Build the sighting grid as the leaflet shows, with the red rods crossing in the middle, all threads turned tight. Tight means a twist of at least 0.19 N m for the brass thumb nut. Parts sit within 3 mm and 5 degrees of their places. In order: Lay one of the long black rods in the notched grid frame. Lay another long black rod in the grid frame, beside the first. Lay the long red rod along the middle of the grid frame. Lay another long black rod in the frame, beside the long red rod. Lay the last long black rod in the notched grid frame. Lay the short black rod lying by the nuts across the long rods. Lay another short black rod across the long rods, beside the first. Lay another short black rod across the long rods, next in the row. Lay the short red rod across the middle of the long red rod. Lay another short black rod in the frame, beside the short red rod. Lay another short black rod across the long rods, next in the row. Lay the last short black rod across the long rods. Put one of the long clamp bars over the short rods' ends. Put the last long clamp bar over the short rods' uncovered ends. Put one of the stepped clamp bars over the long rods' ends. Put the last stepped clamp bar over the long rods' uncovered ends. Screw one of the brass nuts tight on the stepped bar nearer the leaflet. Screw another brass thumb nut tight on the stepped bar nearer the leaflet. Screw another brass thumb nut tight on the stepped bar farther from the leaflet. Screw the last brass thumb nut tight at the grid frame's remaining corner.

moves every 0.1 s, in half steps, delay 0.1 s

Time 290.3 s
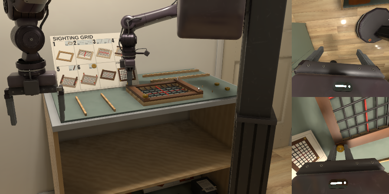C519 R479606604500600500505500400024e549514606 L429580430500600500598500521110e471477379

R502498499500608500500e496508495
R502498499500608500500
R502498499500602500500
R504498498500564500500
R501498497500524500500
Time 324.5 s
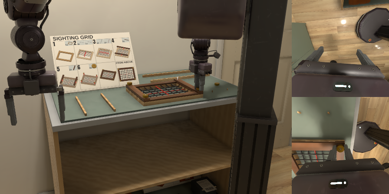C519 R561606581500600500537500407024e580467606 L429580430500600500598500521110e471477380

R501500497500618500500
R501500497500618500500e514502498
R501500497501618502500
R501498497501618502500
R502498499500616500500
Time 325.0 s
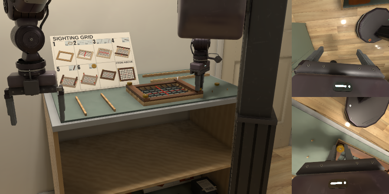C519 R561606581500600500433500426024e583468606 L429580430500600500598500521110e471477380

R502498499500608500500
R502498499500568500500
R502498499500524500500
hold
hold
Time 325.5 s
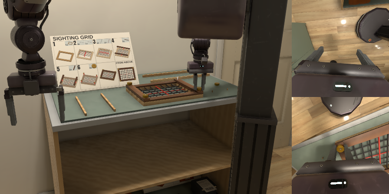C519 R561606581500600500400500490024e584468605 L429581430500600500598500521110e471477380

R502498499500500500510
R502498499500500500508
hold
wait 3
R502500499501476502500
R502500499500432500500
